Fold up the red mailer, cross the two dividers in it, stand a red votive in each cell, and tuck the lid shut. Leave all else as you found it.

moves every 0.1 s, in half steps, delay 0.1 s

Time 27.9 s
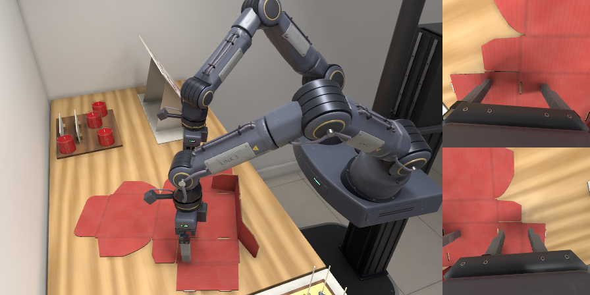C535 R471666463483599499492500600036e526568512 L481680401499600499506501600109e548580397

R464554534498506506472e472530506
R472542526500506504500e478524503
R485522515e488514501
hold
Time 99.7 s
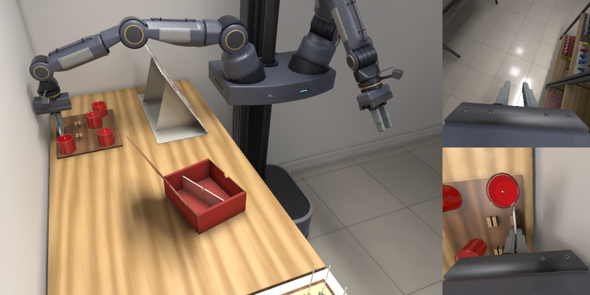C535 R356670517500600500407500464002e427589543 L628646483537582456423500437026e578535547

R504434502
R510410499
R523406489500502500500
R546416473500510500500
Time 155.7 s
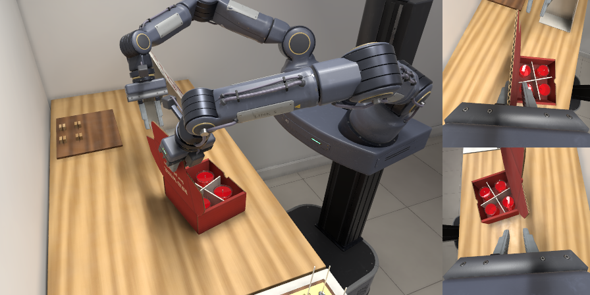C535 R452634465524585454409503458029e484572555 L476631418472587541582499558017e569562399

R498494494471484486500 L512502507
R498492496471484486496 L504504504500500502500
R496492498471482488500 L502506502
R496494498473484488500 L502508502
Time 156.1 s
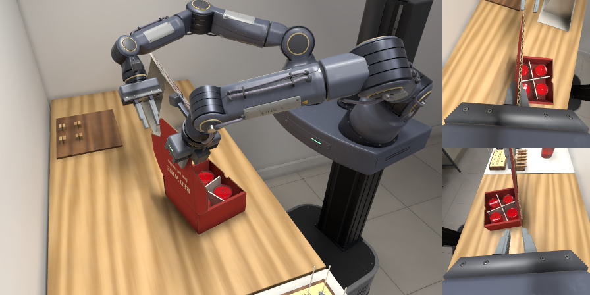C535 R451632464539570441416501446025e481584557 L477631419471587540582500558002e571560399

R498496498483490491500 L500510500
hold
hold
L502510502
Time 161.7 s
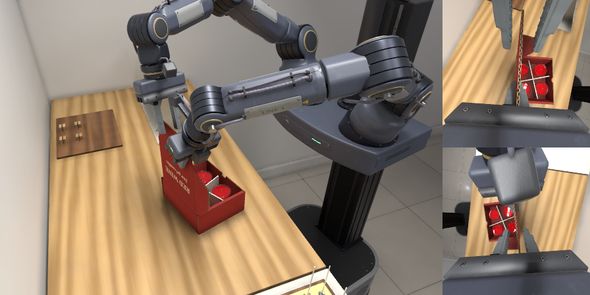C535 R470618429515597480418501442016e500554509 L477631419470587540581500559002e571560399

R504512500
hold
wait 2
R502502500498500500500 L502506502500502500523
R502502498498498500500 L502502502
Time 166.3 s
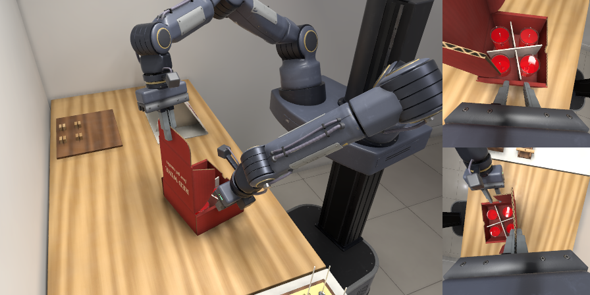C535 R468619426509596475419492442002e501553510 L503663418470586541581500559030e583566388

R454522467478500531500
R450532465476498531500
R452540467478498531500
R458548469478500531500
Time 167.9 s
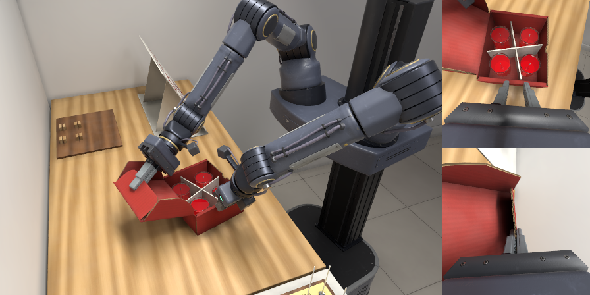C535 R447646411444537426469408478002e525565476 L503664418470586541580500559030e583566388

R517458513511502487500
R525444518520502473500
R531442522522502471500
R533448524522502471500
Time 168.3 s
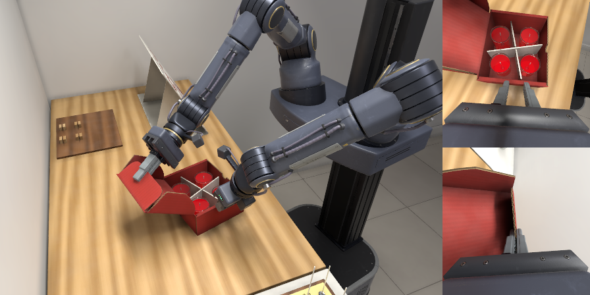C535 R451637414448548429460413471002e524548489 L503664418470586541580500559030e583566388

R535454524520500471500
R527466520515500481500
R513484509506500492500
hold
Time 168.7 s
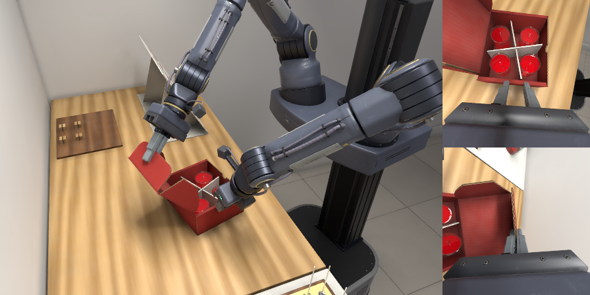C535 R457628418457565437446426461002e516540506 L503664418470586541580500559030e583566388

hold
R502498500500500500524
hold
hold
hold
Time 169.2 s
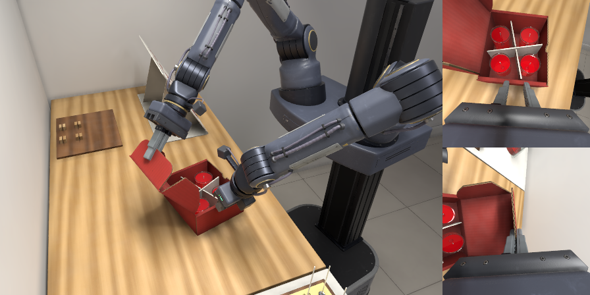C535 R457628418457565437446426461006e515540506 L503664418470586541580500559030e583566388

hold
hold
R500502502502500498526
R500506502509500488500
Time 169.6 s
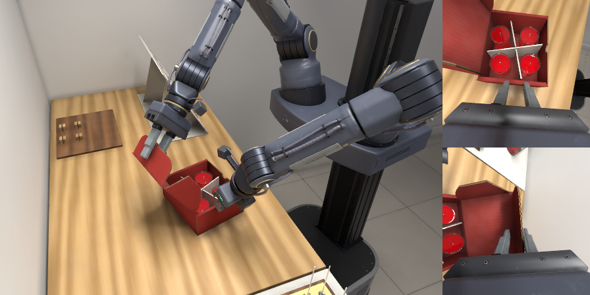C535 R457628418457565437446426460033e515540506 L503664418470586541580500559030e583566388

R498508504517500477536
R498506506520500473500
R504510506520500471522
R515524509520500471500
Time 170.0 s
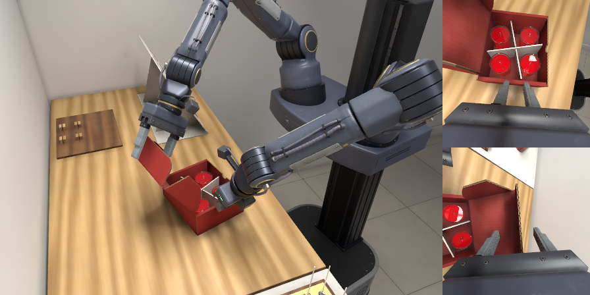C535 R457630419469578446435441452083e502549514 L503664418470586541580500559030e583566388

R525530518520500471500
R538516530520500469500
R552494539520500469500
R563478546520500471500
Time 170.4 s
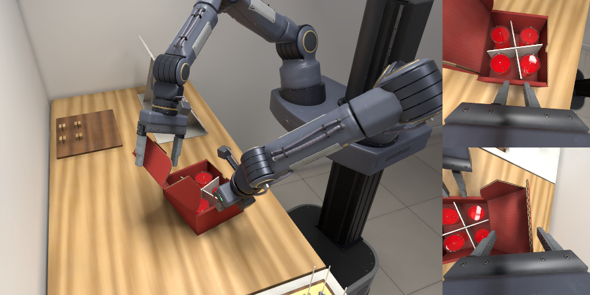C535 R463634423488591459424466445089e499552515 L503664418470586541580500559030e583566388

R573478552520500475500
R579486557517500479500
R577494555513500483500
R567508550507500488500
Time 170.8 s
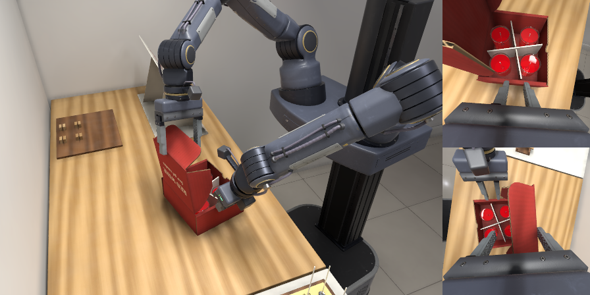C535 R479630434504596471420486442089e502545521 L503664418470586541580500559030e583566388

R561520546504500494500
R554532539
R546538535500500498482
R538542530
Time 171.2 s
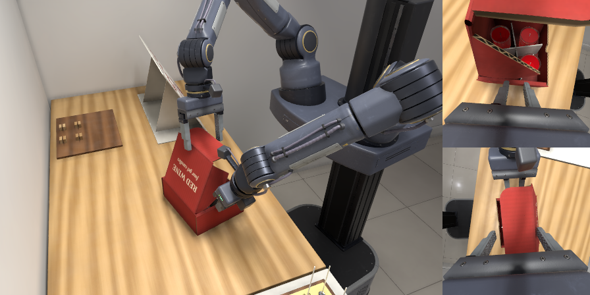C535 R492635443508596474419491442089e504541526 L503664418470586541580500559030e583566388

R529540524500498500462
R517534515
R506524504502500500484
R492516496
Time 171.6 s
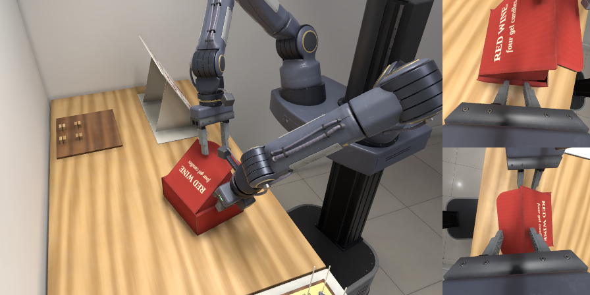C535 R497643447508596474420491441048e504541525 L503664418470586541580500559030e583566388

R485510489498500502497
R488510495489500513500
R496510500482500525497
R502510502480500531500
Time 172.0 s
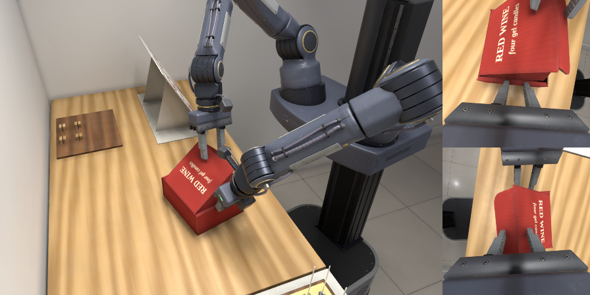C535 R494646446502595469420483442043e506540524 L503664418470586541580500559030e583566388

R504510502478500531495
R504508502480500527497
R504508502483500523500
R504510500483500521500
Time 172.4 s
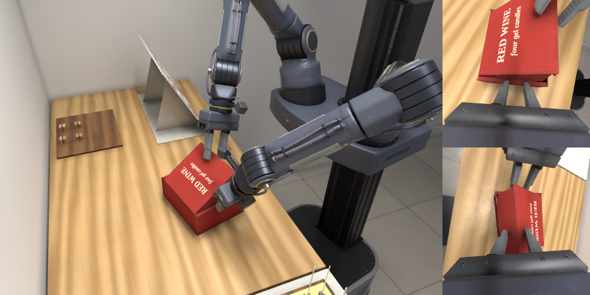C535 R495648446482588456427458447038e521532514 L503664418470586541580500559030e583566388

R504510502485500521500e617496393
R498506502487500519500
R492510502493502512497
R494516502
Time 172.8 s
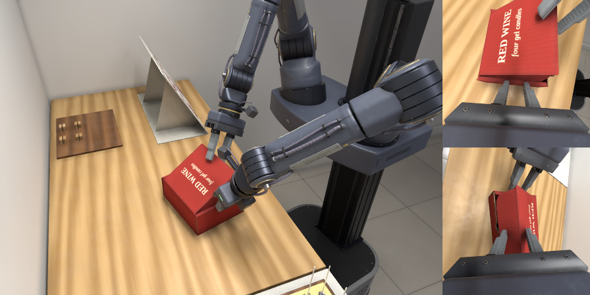C535 R496650446471579447434443452040e540533496 L503664418470586541580500560030e583566388

R496520502500500500500
R500520504
R502516504
R506512506500500500515
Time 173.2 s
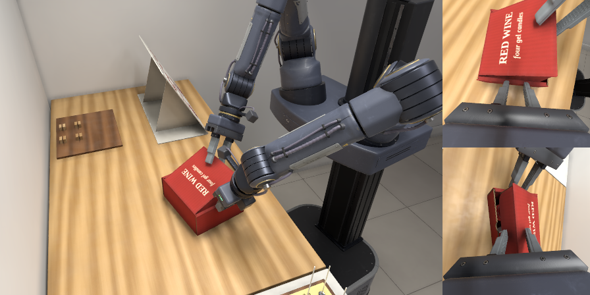C535 R495653447470579446434442452038e540535493 L503664418470586541580500559030e583566388

R508508508
R511504511500500500522
R513502511
R512500509
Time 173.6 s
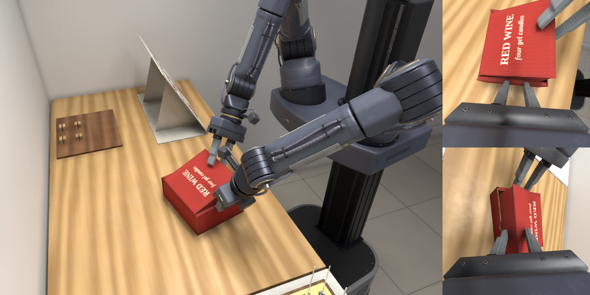C535 R497655448470579446434442452049e542536491 L503664418470586541580500559030e583566388

R508498506
R506498504
hold
R500500502
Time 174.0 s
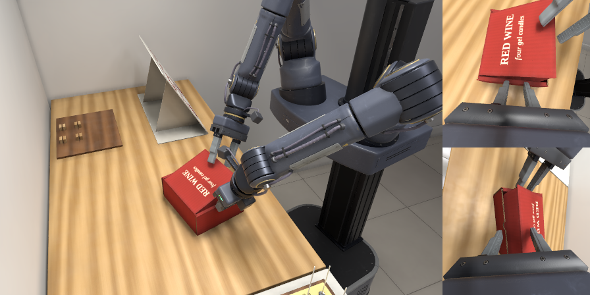C535 R499655449470579446434442452060e543536491 L503664418470586541580500559030e583566388

hold
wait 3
R500500504
hold
hold
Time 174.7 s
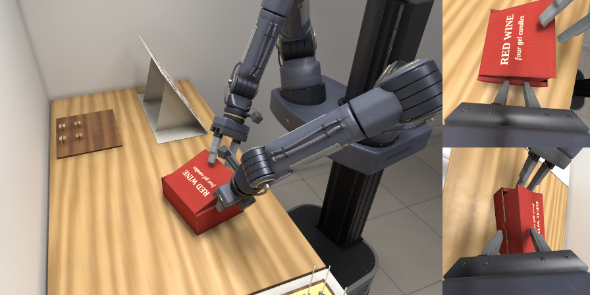C535 R499655449470579446434442452060e542536491 L503664418470586541580500559030e583566388

hold
R502510504
R506520506
R508530508
R508536508
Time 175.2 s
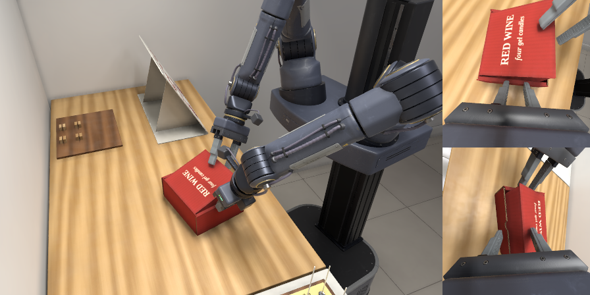C535 R499658450470579446434442452060e543539487 L503664418470586541580500559030e583566388

R506534506
R504530504
R502524504
R500518502
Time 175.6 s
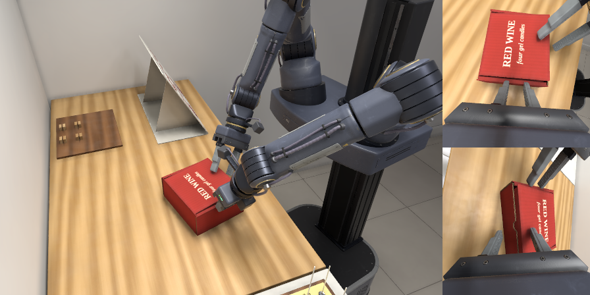C535 R500665451470579446434442452060e543545481 L503664418470586541580500559030e583566388

R500510502
R500504502
hold
hold
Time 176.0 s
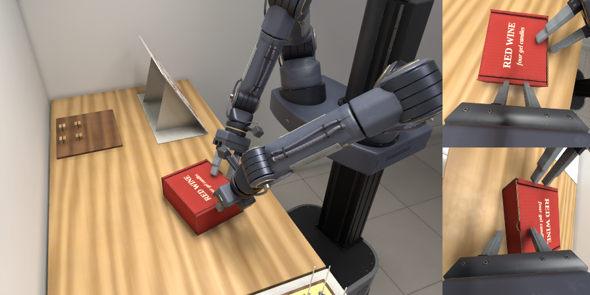C535 R500667451470579446434442452060e542547480 L503664418470586541580500559030e583566388

R500490506 L500508502498502498500
R495482512500502500500 L496500498
R480480533 L496490498498502500500
R465486554e460486528 L496482502
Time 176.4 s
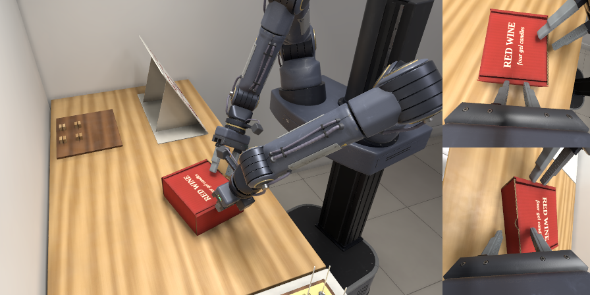C535 R498664454470579447434442452060e540544484 L502663417471587541581499558030e583566388

R462496558e453498523 L489480517
R467508548e455508513 L482486529
R480516531 L487500523
R493520512 L495512510
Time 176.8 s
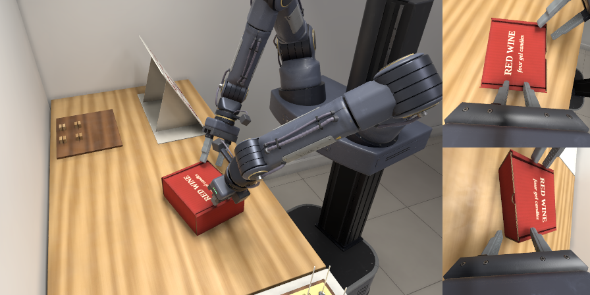C535 R491666464470579446433442452060e532545487 L499661421471587541581500558030e580565390

R502520502 L502518500
R502520502 L502518500
R502520502 L504518500
hold
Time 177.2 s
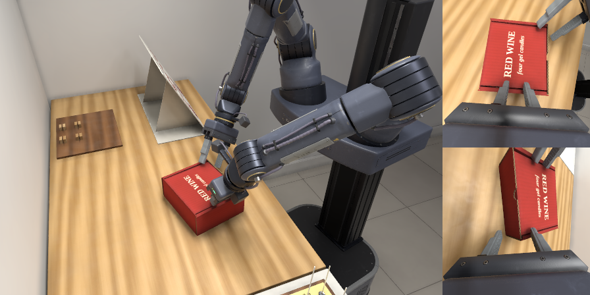C535 R491667463468577445435440454061e532548484 L499662421470586541581500558030e579566390

R502518504506500494500
hold
hold
R502496504 L506490496
R502472508504500494507 L508464494498500498518
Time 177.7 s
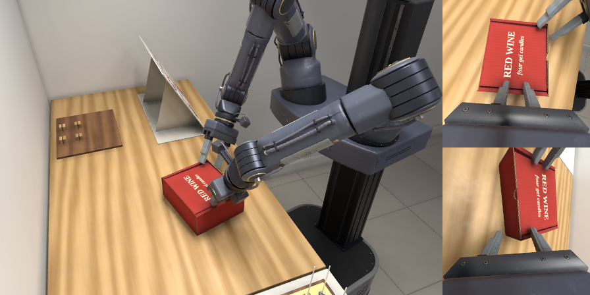C535 R491667464468577445435440453061e532547485 L499662421470586541581501558030e580566390

R503446518 L518440495
R506430532502500498516 L530430496500500500538
R506432538 L537434492
R502440538500500498520 L535442490500502498540
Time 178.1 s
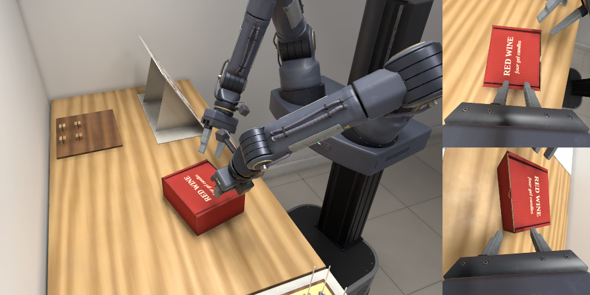C535 R491655468470579447434442452064e534532500 L504650419470586540581501559046e589556391

R500452532e506458566 L529452490500500498527
R501466524 L522464493500500500500
R501482512 L514480497
hold
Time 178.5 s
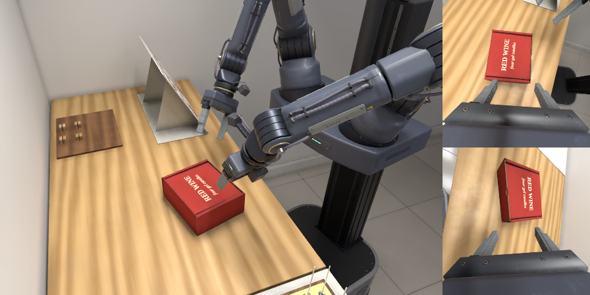C535 R491646474470579447434443452080e535525512 L509641417471587540581500558080e595550392

hold
hold
hold
hold
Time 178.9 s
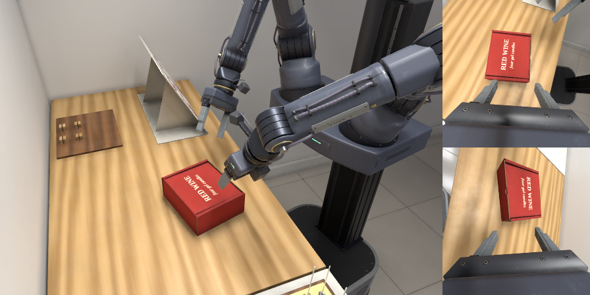C535 R491646474470579447433443452080e535525512 L510641417471587541581500558080e595551392

hold
hold
hold
hold
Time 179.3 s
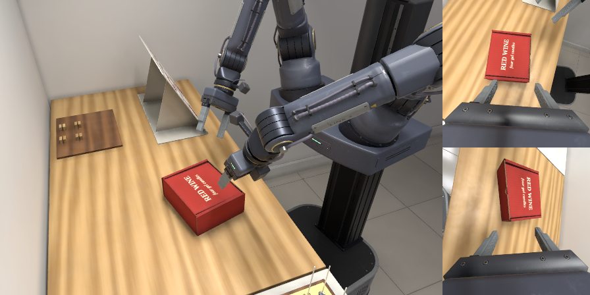C535 R491646474470579447433443452080e535525512 L510641417471587541581500558080e595551392

hold
hold
hold
hold
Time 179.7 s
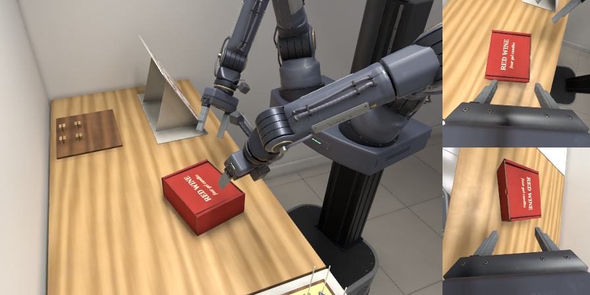C535 R491646474470579447433443452080e535525512 L510641417471587541581500558080e595551392

done
